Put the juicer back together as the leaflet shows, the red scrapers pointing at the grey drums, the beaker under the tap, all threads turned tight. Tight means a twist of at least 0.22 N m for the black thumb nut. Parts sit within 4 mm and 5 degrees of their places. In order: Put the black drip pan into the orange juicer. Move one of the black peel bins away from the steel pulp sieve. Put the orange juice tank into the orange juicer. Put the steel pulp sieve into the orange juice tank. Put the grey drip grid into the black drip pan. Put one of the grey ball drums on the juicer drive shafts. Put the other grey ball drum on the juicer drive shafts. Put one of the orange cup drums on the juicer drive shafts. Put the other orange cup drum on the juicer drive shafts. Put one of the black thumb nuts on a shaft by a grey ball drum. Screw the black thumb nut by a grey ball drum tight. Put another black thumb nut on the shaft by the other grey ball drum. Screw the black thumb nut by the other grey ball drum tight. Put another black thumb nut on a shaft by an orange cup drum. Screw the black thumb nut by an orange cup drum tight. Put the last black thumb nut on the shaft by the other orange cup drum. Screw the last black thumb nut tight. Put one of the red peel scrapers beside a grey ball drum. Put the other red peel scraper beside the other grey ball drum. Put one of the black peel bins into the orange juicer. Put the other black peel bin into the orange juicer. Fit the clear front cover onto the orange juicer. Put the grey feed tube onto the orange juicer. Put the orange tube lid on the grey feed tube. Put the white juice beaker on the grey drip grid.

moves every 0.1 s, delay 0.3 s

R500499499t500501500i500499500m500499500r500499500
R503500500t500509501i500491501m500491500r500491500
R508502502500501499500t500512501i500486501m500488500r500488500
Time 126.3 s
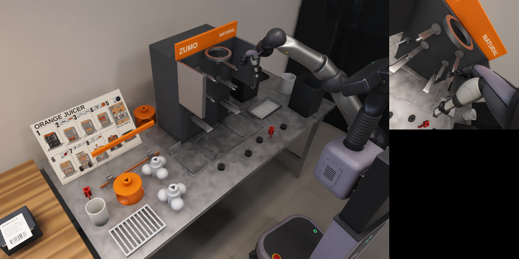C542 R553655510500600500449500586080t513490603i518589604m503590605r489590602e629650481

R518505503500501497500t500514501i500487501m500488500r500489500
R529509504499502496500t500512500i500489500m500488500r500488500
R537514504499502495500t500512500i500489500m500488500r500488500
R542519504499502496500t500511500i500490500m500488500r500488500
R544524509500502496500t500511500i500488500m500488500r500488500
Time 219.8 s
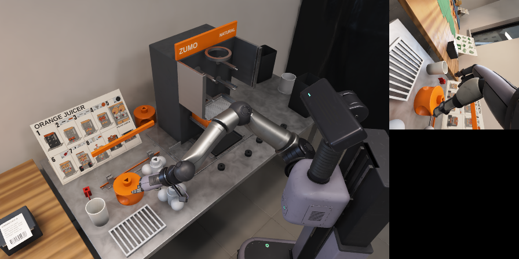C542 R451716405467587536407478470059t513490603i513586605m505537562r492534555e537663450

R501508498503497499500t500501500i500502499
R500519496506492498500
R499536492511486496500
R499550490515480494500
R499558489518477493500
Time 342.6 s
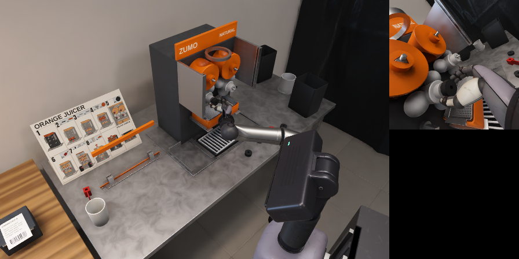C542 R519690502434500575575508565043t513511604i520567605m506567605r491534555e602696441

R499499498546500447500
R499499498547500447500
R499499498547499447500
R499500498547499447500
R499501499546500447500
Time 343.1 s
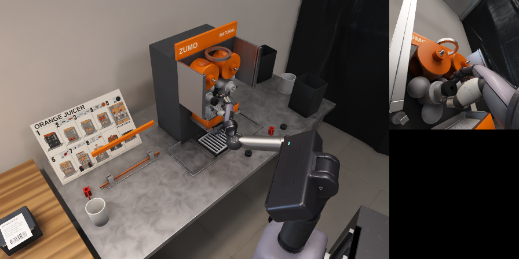C542 R519689502435500576547422541043t513511604i520567605m506567605r491534555e608702438

R500501499546500448500
R500502500544501449500t500505500i500496500m500496500
R502502502542501451500t499500500e508490496
R502501503538502456500i500496500m500496500
R502500503526501469500i500496500m500496500
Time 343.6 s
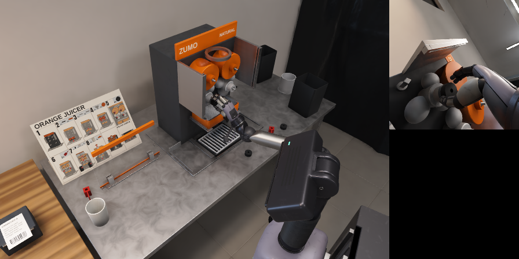C542 R518688500434499575477405478043t513511604i520567605m506567605r491534555e615707433

Rt499500500i500496500m500496500
Ri500496500m500496500
R500499500i500496500m500496500
Ri500496500m500496500
Ri500501500m500499500
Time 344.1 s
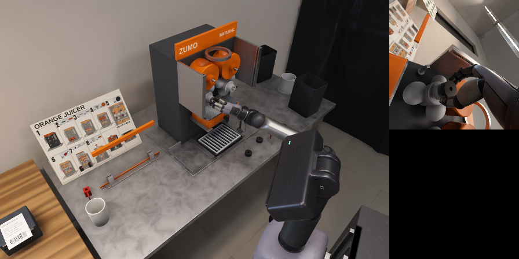C542 R518689501434500575436448444036t513511604i520561605m506560605r491534555e617703432

Rt500509499i500498499m500498499r500500499
Rt501519497i499493498m499494498r500500497
R500499499495500506500t502527493i499488497m499489496
R500498499485500518500t502525493i499487497m499488495
R500498499475500530500t502526492i498485496m500485494r500500498e497515500
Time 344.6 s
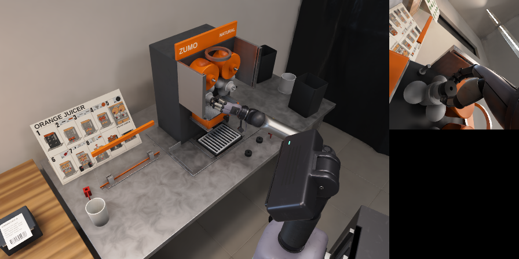C542 R518689501434500575435450443030t513515604i520558605m506558605r491534555e617703432

R500498499466500540500r500500498e495521501
R500498499459500546500t503527492m499486495r500500498
R500498500455500550500r500500498
R501499500453500551500
R501500501453501552500t503529491i499488496r500501498
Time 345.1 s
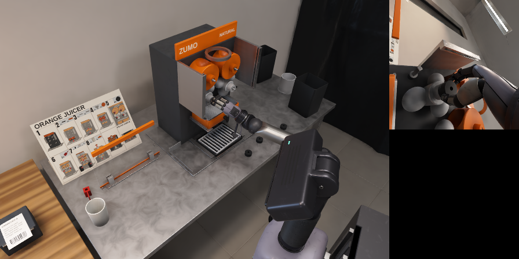C542 R518689501434499575458418462027t512516604i520556605m506556604r491534551e617707432

R501501501453501552500
R501502501453501552500
R500502500453501552500r500501498
R500503500453501552500
R499503499453501553500
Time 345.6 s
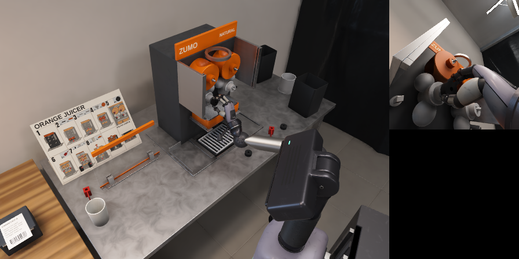C542 R519688501434499575527406523026t512516604i520555605m504556605r491535548e612706436

R499503499453501553500
R498502499453501553500
R498502498453500553500
R497502498453500553500
R497502498453500552500
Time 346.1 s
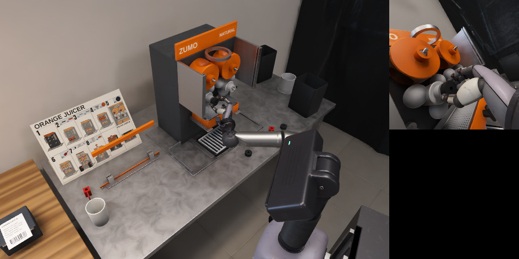C542 R519689502434499575574478564026t513517604i521555605m504556605r491536547e603695440

R497501497453500552500
R497500497453500552500
R497500497453500553500
R497499497453500553500
R497499497454499553500
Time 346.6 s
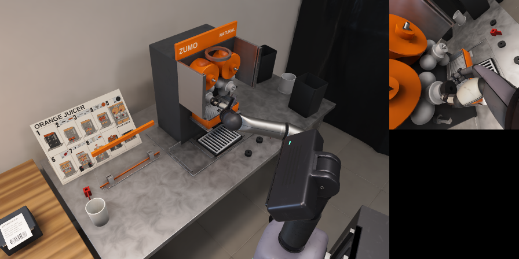C542 R519690502435500576554569547026t514517604i521555605m504556605r491536547e602691440

R497499497454499553500t500528491i497487496
R497498498454500553500
R497498498454500552500
R497497498454500552500
R498497498454500553500
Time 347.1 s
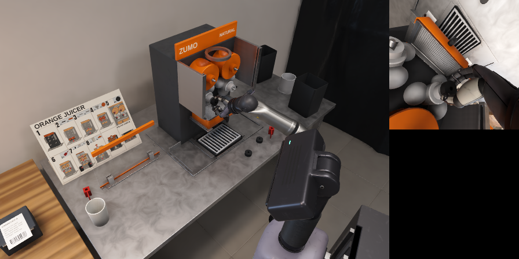C542 R519690502435500576485598488026t514516604i520555605m504556605r491536547e607695438

R498497498454500553500t500524493i498489496m500489495
R499497498454500553500t500510498i499495499m500495498
R499497499455500552500t500499500i500501500m500501500e508526492
R500497500466500539500t500499500i500502500m500502500
R500498500480500523500t500498500i500503500m500504500
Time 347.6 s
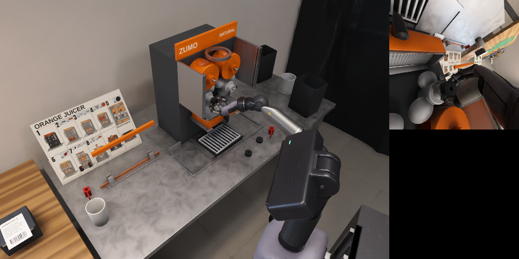C542 R518690501435500576430538440027t513516604i520556605m504556605r491536547e612704436

R500499500491500510500t500497500i500504500m500504500
Rt500494500i500509500m500509500r500499503
Rt499498500r500498505
Rm501505500r500498507
R500499499506500494500
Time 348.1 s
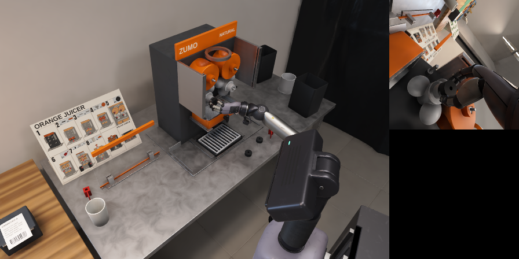C542 R518689501435500576425483436035t513512604i520560605m504560605r491536547e614712433

R499500498519500478500t500501500r500500503
R499500498533500463500t500501500r500500502
R499500499541500453500
R500500500545500449500
R500500501546500447500
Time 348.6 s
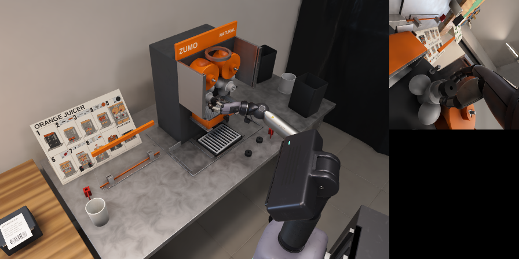C542 R518689501435500576424499435043t513511604i520567605m505567605r491534554e614710434

R501500501546501447500
R501500501546501447500
R501499501546501447500
R501499500547501447500
R500499500547501447500
